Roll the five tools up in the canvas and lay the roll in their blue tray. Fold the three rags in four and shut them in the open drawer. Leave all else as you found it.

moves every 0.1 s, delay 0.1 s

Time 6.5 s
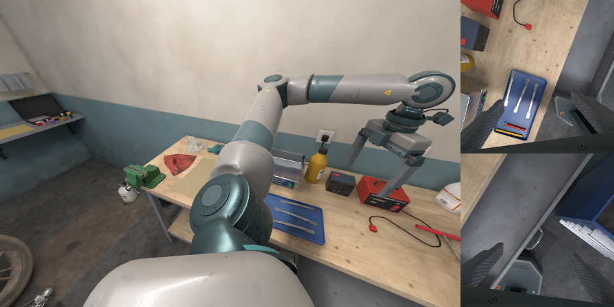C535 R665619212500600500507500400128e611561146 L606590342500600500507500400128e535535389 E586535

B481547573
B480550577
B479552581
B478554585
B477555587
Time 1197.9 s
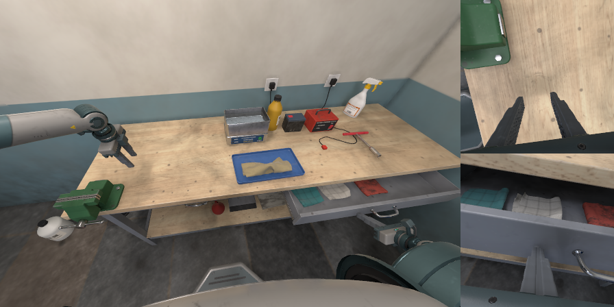C549 R664702326487564576599500516000e631625209 L386643367498599514486486598050e349549286 E492548

R497501513505498501500
R498501512505498500500
R498501510504498500500
R498501508503498500500
R499500507503499500500
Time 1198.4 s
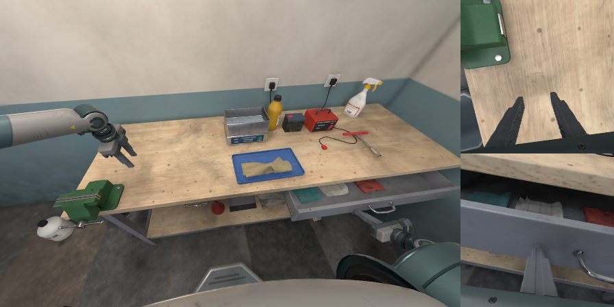C549 R664703330484559579598500520000e628631213 L386643367498599514486486598050e349549286 E492548

R499500505
hold
hold
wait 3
B501500500
B503500500
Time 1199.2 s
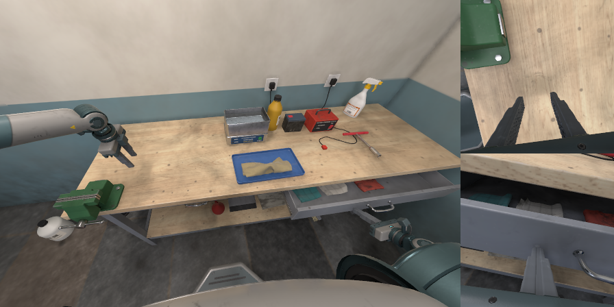C549 R664703332483557580598500520000e627632215 L386643367498599514486486598050e349549286 E492548

B505500500
B507500500
B508500500
B509500500
B510500500
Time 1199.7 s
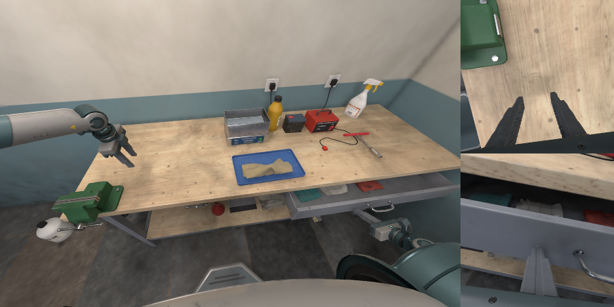C549 R663703332483557580598500520000e627632215 L386643367498599514486486598050e349549286 E492548

B511500500
B511500500
B511500500
B510500500
B510500500
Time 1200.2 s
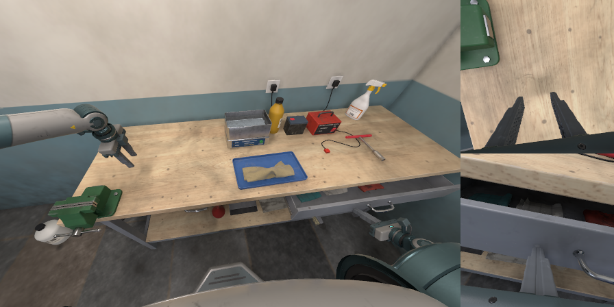C549 R663703332483557580598500520000e627632216 L386643367498599514486486598050e349549287 E492548

B509500500
B508500500
B507500500
B505500500
B504500500
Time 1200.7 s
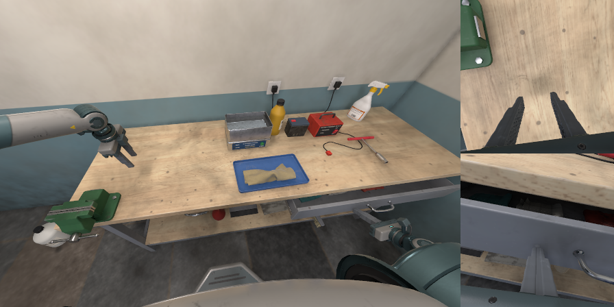C549 R663703332483557580598500521000e627632215 L386643366498599514486486598050e349549286 E492548

hold
hold
B501500500
B503500500
B505500500
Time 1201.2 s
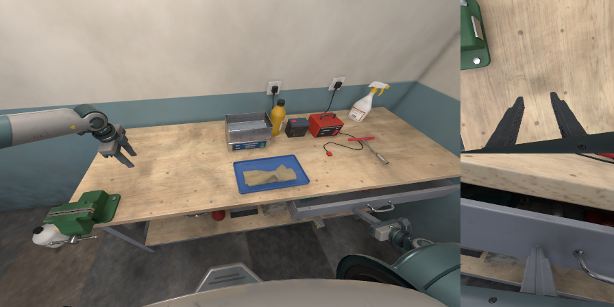C549 R663703332483557580598500521000e627632215 L386643366498599514486486598050e349549286 E492548

B507500500
B509500500
B510500500
B510500500
B510500500
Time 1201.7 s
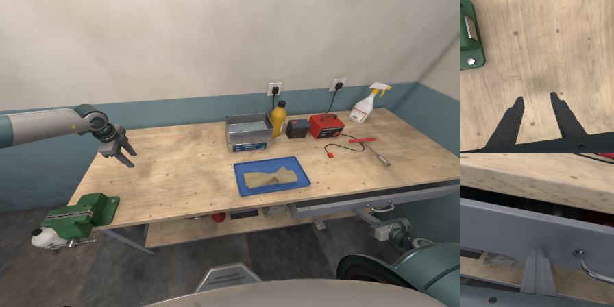C549 R663703332483557580598500521000e627632215 L386643367498599514486486598050e349549286 E492548

B511500500
B511500500
B511500500
B510500500
B509500501
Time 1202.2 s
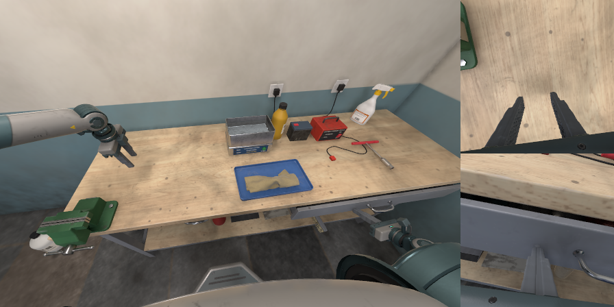C549 R663703332483557580598500521000e627632215 L386643367498599514486486598050e349549286 E492548

B508500501
B507500500
B505500499
B503500500
hold
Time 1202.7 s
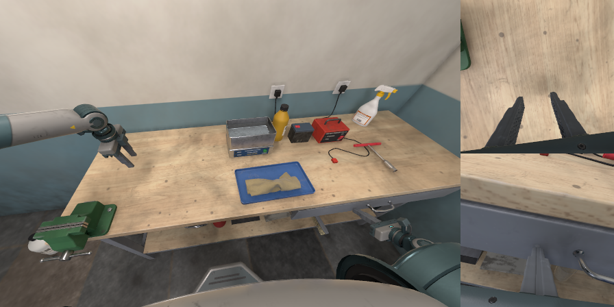C549 R663703332483557580598500521000e627632215 L386643366498599514486486598050e349549286 E492548

B501500500
B501500500
hold
hold
hold
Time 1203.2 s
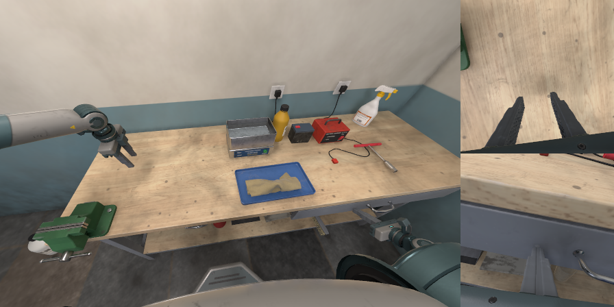C549 R663703332483557580598500520000e627632215 L386643367498599514486486598050e349549286 E492548

hold
R500499500
hold
R500499502
R499499503
R499499504
R499499505
R499499505
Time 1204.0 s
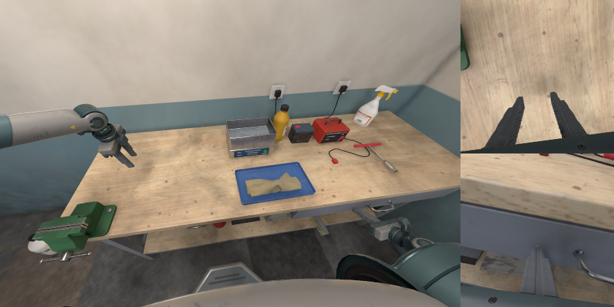C549 R663703332483557580598500520000e627632216 L386643367498599514486486598050e349549286 E492548

R499499506
R499499506
R499499506
R499499506
R499499506
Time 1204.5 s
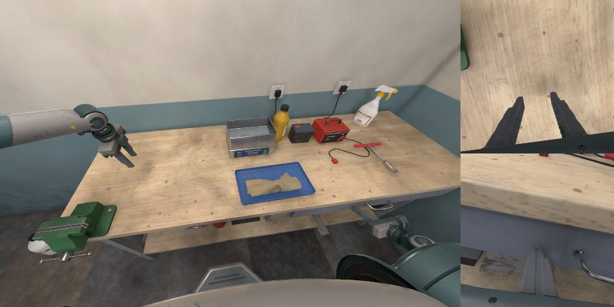C549 R663703334483557580598500520000e627633217 L386643367498599514486486598050e349549286 E492548

R499499506
R499499507
R499499507
R499499507
R499499507
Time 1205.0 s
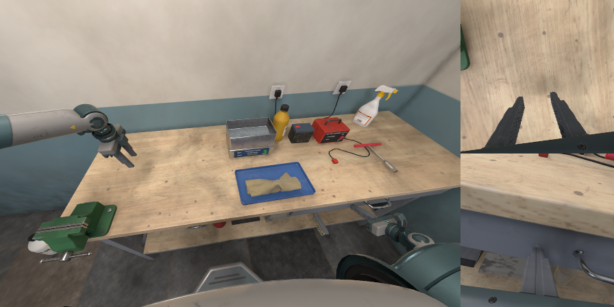C549 R663703337483557580598500521000e628633219 L386643367498599514486486598050e349549286 E492548

R499499507
R499499507
R499499507
R499499507
R499499507
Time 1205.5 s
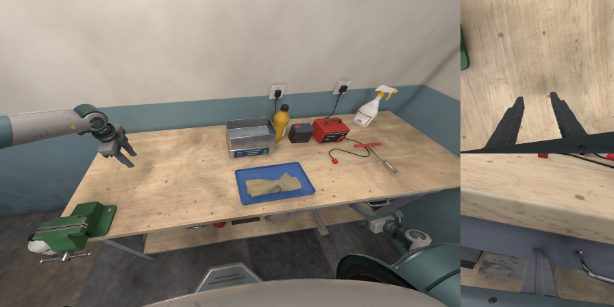C549 R662703340483557580598500521000e628633221 L386643367498599514486486598050e349549286 E492548

R499499507
R499499507
R499499507
R499499507e497504507
R499499506e497505507
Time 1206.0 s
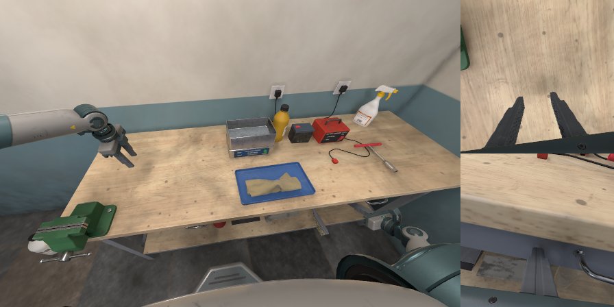C549 R662703342483557580598500521000e628633223 L386643366498599514486486598050e349549286 E492548

R499499505e496505507
R499499505
R499499504
R499500504
R499499504
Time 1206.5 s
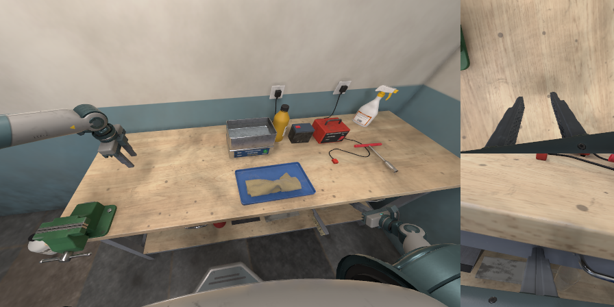C549 R662703345483557580598500520000e627635225 L386643366498599514486486598050e349549286 E492548

R499499504
R499499505
R499499506e497504506
R500499500e500500501
Re499500500
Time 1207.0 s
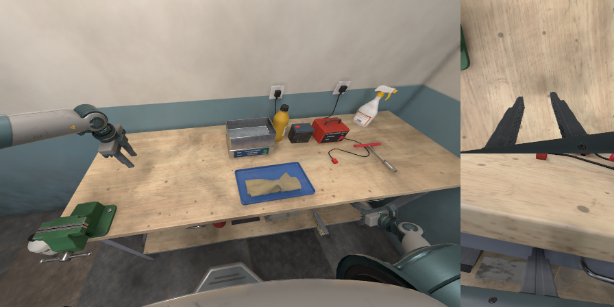C549 R662703346483557580598500521000e627635227 L386643367498599514486486598050e349549286 E492548

hold
hold
hold
hold
R499498494500500500510
R500497488
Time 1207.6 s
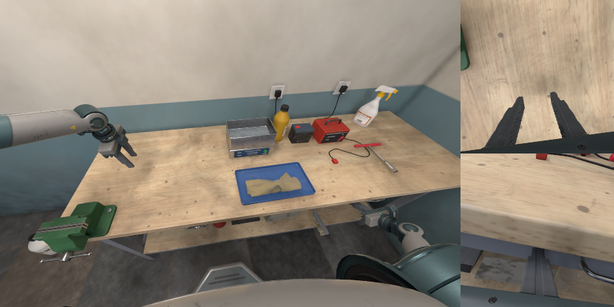C549 R662703346484557580598500520000e627635226 L386643366498599514486486598050e349549286 E492548

R501496480
R502496475500500500505
R502496472
R502495471501500500504
R501495470e500492476
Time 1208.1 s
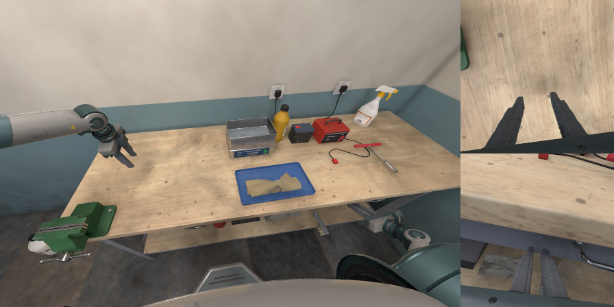C549 R662702338484558580598499520015e626634219 L386643366498599514486486598050e349549286 E492548

R501495469501500500514e503488474
R501493470500500500500e506484474
R501492469499500500515e505483474
R500488469e505481472
R499486467498500500515e505478470
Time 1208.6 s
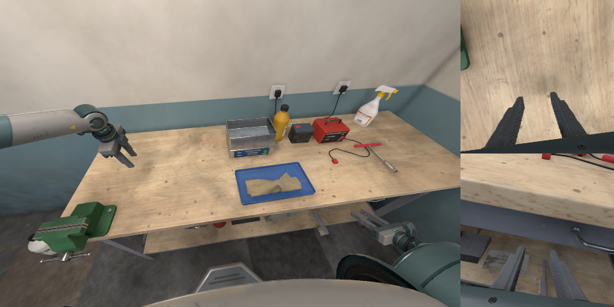C549 R663700326484557580598499520048e627629209 L386643366498599514486486598050e349549286 E492548

R498482465498499500500e506475468
R498479464497499500516e506472467
R498477464497500499500e506469467
R498476465496500499515
R497476466496500499500
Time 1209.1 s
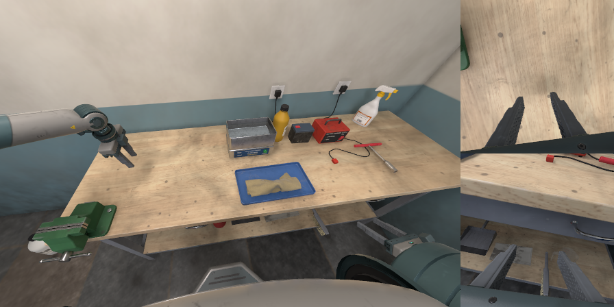C549 R662693312484561578598500520079e629618195 L386643367498599514486486598050e349549286 E492548

R497477467496500500515e505467473
R497478470497500500500e504469476
R498480473497500500516e505469479
R498483478497499500500e503475484
R498487483e503479488
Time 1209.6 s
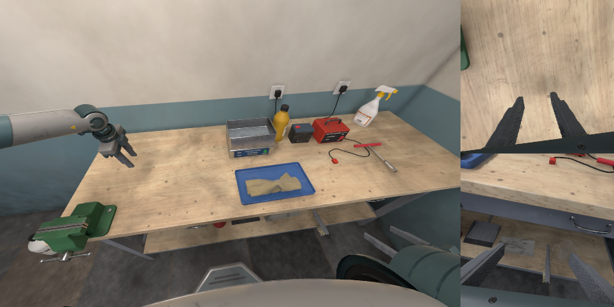C549 R661684299485565574598500520125e631604183 L386643367498599514486486598050e349549286 E492548

R499492489
R499496494500500500500
hold
R500499499
hold
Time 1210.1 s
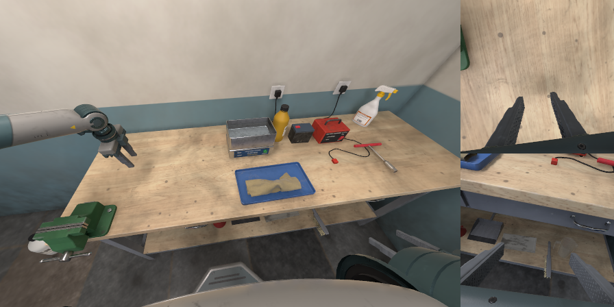C549 R661681295485567573598500521125e632599180 L386643367498599514486486598050e349549286 E492548

hold
hold
hold
hold
hold
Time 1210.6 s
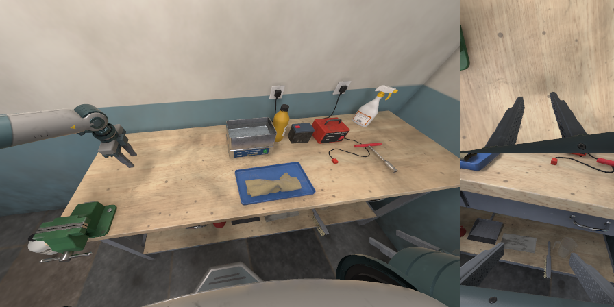C549 R661681295485567573598500520125e632599180 L386643367498599514486486598050e349549286 E492548

hold
hold
hold
hold
hold
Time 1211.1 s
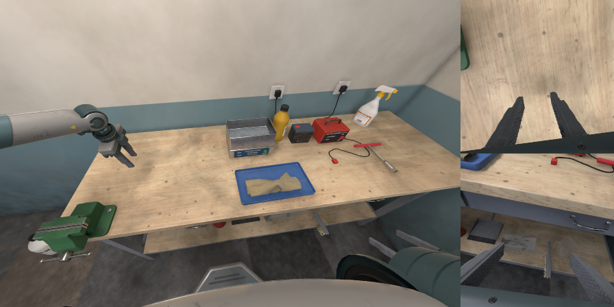C549 R661681295485567573598500520125e632599180 L386643367498599514486486598050e349549286 E492548

done
